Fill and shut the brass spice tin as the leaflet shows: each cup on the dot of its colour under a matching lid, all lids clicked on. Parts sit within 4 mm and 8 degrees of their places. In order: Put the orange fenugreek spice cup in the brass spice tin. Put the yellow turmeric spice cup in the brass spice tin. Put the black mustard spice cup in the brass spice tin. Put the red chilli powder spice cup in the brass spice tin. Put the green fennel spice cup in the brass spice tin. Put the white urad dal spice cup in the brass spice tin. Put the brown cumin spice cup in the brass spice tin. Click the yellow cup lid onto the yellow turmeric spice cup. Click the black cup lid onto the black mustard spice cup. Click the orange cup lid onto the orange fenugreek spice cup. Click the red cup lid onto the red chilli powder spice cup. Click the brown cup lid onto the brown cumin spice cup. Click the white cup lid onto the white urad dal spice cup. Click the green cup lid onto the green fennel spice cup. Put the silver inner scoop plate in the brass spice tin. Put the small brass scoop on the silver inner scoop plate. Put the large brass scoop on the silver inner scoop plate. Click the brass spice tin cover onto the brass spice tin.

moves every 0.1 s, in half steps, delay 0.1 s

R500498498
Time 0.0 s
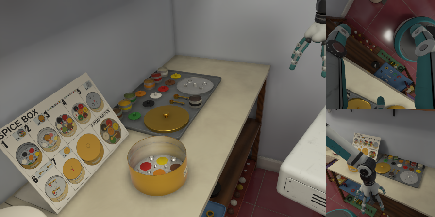C532 R629613492500600500433500426158t500410647i585472647m553573647r447573647l415472647e610492411

B501497501
B504490502
B509481505
R502502504 B514471507
B518462509
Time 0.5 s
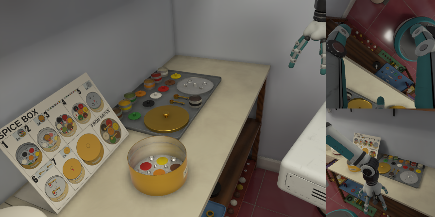C532 R630612496500600500433500426158t500410647i585472647m553573647r447573647l415472647e611492415

B521455511
B524449513
B526445514
B527442515
B528441516
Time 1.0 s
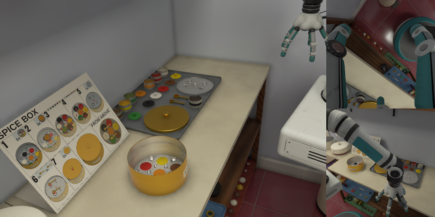C532 R632613528500600500437500422158t500410647i585472647m553573647r447573647l415472647e617492442

B528441515
B527442515
B526445514
B523451512
B520457511
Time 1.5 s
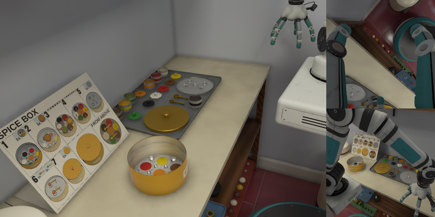C532 R633613563500600500442500419158t500410647i585472647m553573647r447573647l415472647e622492477

B517465509
B513473507
B508483505
B503492502
hold
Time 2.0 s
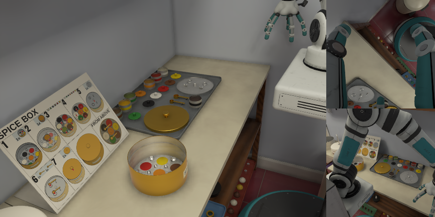C532 R632613579500600500444500417158t500410647i585472647m553573647r447573647l415472647e624491495

hold
hold
hold
hold
hold
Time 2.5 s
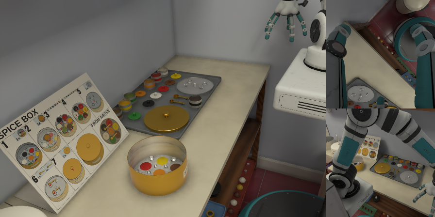C532 R632613579500600500444500417158t500410647i585472647m553573647r447573647l415472647e625492496

hold
R500502498
R500512498e500514500
R500528498e500532500
R500542498e500542502
R500550498e499544506
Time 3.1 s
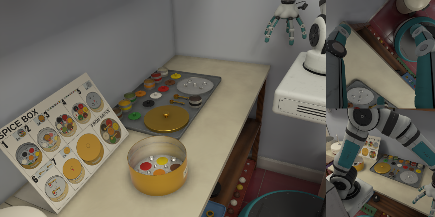C532 R632618579500600500444500417158t500410647i585472647m553573647r447573647l415472647e625495496

R500546498e500542504
R500540498e500540500
R500534498e500540498
R500522498e499534492
hold
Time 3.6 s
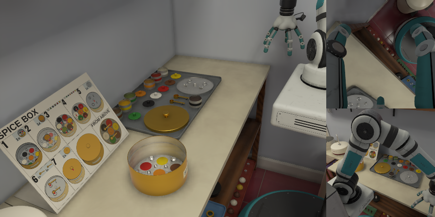C532 R632630579500600500444500417158t500410647i585472647m553573647r447573647l415472647e625507497

hold
hold
hold
hold
R486500499500498500500t500503500i497501500m498498500r502498500l503501500
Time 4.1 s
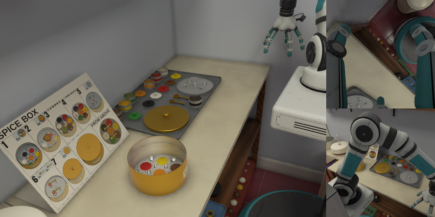C532 R632630579500600500444500417158t500410647i585472647m553573647r447573647l415472647e625509496

R470502499502496500500t500506500i494502500m496495500r504495500l506502500
R448504498502492498500t500509500i491503500m495493500r505493500l509503500
R428506496502488498500t500510500i491503500m494492500r506492500l509503500
R416508495504486500500t500509500i490503500m494491500r506491500l510503500
R412506497504486500500t500507500i490503500m494491500r506491500l510503500
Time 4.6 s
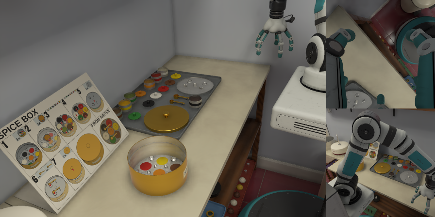C532 R619631579501600501450502413142t500421647i575476647m546564647r454564647l425476647e621508496

R410506496504486500500t500506500i490503500m494491500r506491500l510503500
R410508496504486500500t500505500i490504500m494491500r506491500l510504500
R412508497504486500500t500506500i490504500m494491500r506491500l510504500
R412506497504486500500t500507500i490504500m493491500r507491500l510504500
R412506497504486500500t500508500i489503500m493491500r507491500l511503500
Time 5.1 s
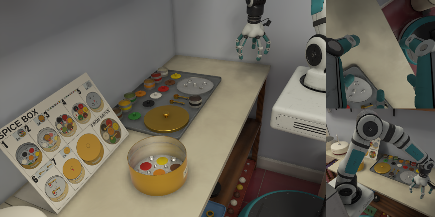C532 R594634578501600505462505408115t500431647i560481647m537551647r463551647l440481647e613509496

R412506497504486500500t500509500i489503500m493491500r507491500l511503500
R412506497504486500500t500509500i489503500m493491500r507491500l511503500
R412506499504486502500t500509500i489504500m493490500r507490500l511504500
R414508497502488502500t500508500i489504500m493491500r507491500l511504500
R414506497504488502500t500509500i495502500m497495500r503495500l505502500
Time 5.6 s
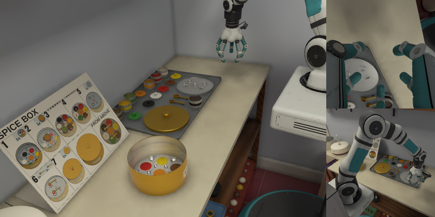C532 R569636578501600509475508404084t500444647i545485647m527538647r473538647l455485647e604512498

R412506497504486500500t500510500i495501500m498496500r502497500l505501500
R412506497504486500500t500511500
R412508497504486502500t500504499i492502498m495494498r505493498l508502498
R414506497504486502500t500512496i481506493m488485493r512484493l519506493
R414506497504486502500t500503500i501500500m500501500r500500499l499500500
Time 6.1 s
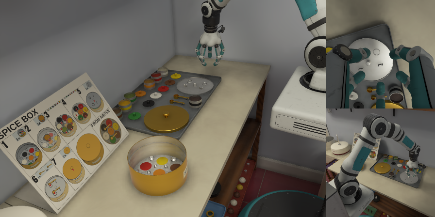C532 R544638577499599512487512401064t500456647i536488646m523531646r477531646l464488646e593516501

R414506499504486502500r497505501
R412506499504486502500
R412506497504486502500m503504501
R414506497504486502500
R414506497504486502500
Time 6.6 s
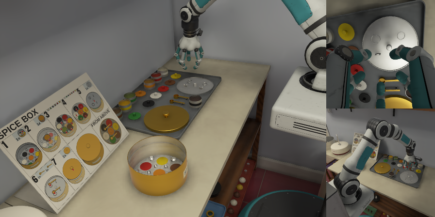C532 R519640577497599515501515401065t500459647i539487647m524533647r477533646l461487647e581524503

R414506499504486502500
R414506499504486502500
R414508497504486502500
R412508497504486502500
R414506499504486502500
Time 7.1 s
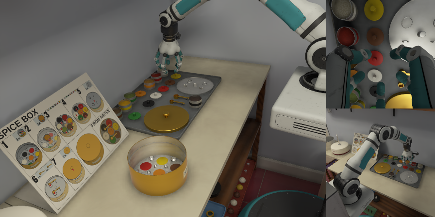C532 R494643576494598517514518403065t500459647i539487647m524533647r476533646l461487647e569535505

R414506499504486502500
R418506497504486504500
R424506498504486504500
R444502498504490502500
R466500500502494502500
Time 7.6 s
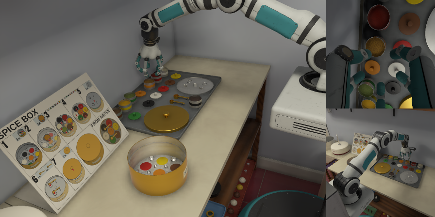C532 R471645576490598519526521406065t500459647i539487647m524533647r476533646l461487647e557551506

R486498501
hold
hold
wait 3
R504496500
hold
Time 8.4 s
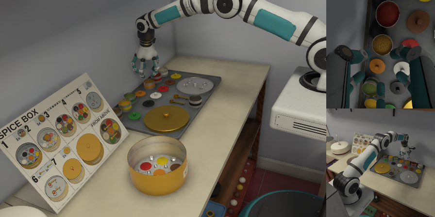C532 R468645576489598519528522406065t500459647i539487647m524533647r476533646l461487647e555555506

hold
hold
R504506504
R505518513
R505538525
R505554533
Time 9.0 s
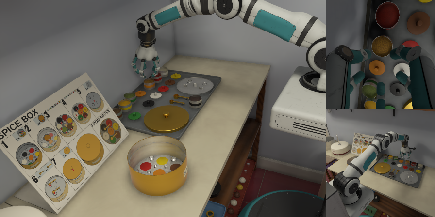C532 R468647577489598519528522406065t500459647i539487647m524533647r476533646l461487647e555557507

R505560533
R505556529
R504544517
R503532506
R502522502
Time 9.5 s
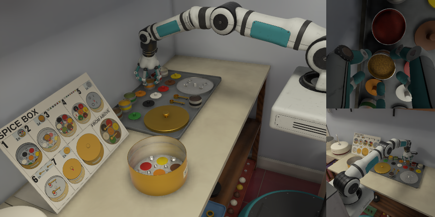C532 R469662585489598519528521406065t500459647i539487647m524533647r476533646l461487647e553572512

R502516500502500500500
R502508500
hold
hold
Rt500502500i498501500m499499500r500499501l502501500
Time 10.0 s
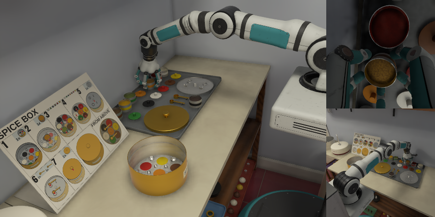C532 R469666585489597520528522406065t500459647i539487647m524533647r476533646l461487647e553575512

Rt500506500i495502500m497496500r502497501l505502500
Rr502496500
Rt500506500i495502500m497496500r503495500l505502500
Rt500506500i495502500m499499500r503495500l505502500
Rt500501500i498501500m501500500r503496500l505502500
Rt500503499i496501499m498496499r502497499l503501499
Rt500506497i492502497m494492497r505493497l507502497
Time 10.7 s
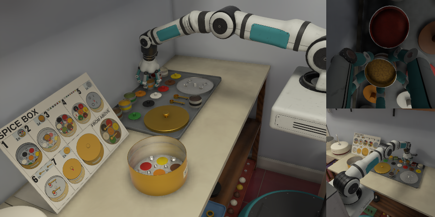C532 R469666585489597520528522406056t500465647i534489647m522531647r479529647l467490647e553575512

R504498498t500508497i490503496m493491496r506492496l508502496
R504490498
R502478498m495492497
R502456498r505493497
R502436498
R503420492
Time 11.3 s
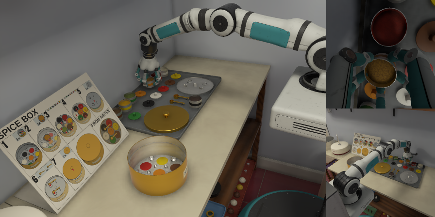C532 R469662585489597520528522406054t500466647i533489647m521529646r479528647l467489646e553572512

R504416478
R507430450
R508454422
R510472405
R511482395
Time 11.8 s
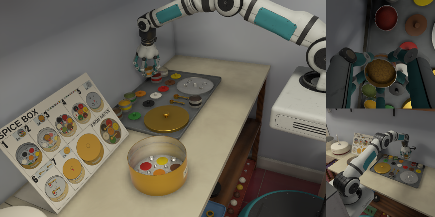C532 R470644575488597520528522406054t500466647i533489647m521529646r479528647l467489646e556551505

R511486393
R511488393
R511488393
R511488393
R511488395
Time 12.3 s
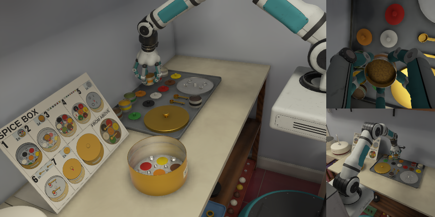C532 R472640545488597520527523407054t500466647i533489647m521529646r479528647l467489646e560533490

R509488394
R511486393
R511486395
R511488395
R511488395
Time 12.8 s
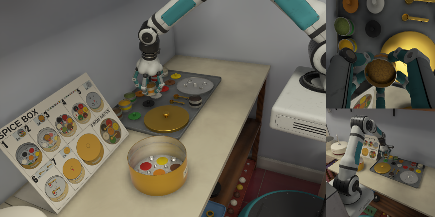C532 R475637515488597520528523407054t500466647i533489647m521529646r479528647l467489646e565523476

R511488393
R511488393
R511490395
R511494395
R509496392
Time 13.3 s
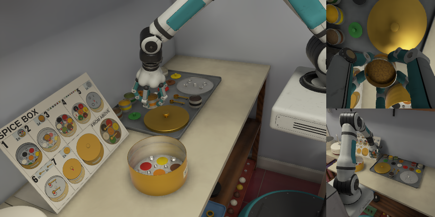C532 R477635486489597520528523407054t500466647i533489647m521529646r479528647l467489646e569517464

R511500393
R511502393
R511504395
R511506395r506493497l507503498
R511508395
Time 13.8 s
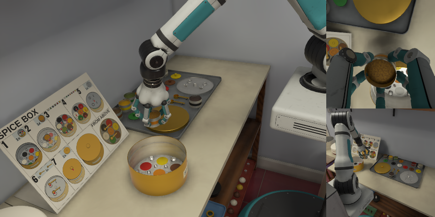C532 R480635456489597520527523407054t500466647i533489647m521529646r479528647l467489646e570516452

R513510401
R511512413
R507508438
R504502462
R504500482
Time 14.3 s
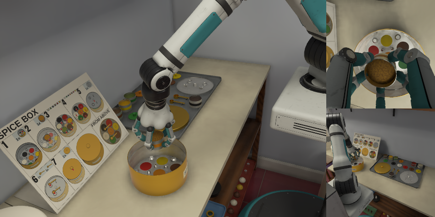C532 R482639431489597520528523407054t500466647i533489647m521529646r479528647l467490646e569518442

hold
hold
hold
R502510500
R502526500
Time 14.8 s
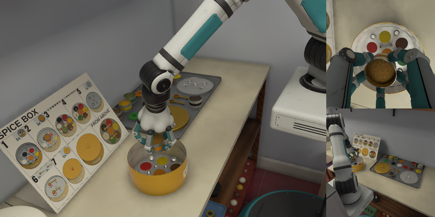C532 R482639429489597520528522406054t500466647i533489647m521529646r479528647l467490646e569519441

R502548498
R502566496498500500500
R501576494
R500572496
R502558498500500500500
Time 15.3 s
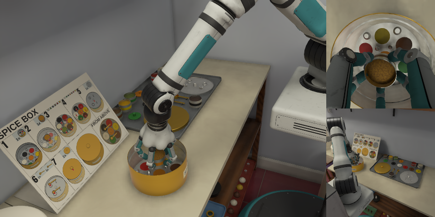C532 R481656428489598519528521406054t500466647i533489647m521529646r479528647l467490646e562525439

R502540500
R502526500
R504518500t500505498i493502497m496495498r505495497l506502498
R502510500t500502499i498501499m499498499r502498499l502501499
Rt500499500i501500500m500501500r499500500l499500500
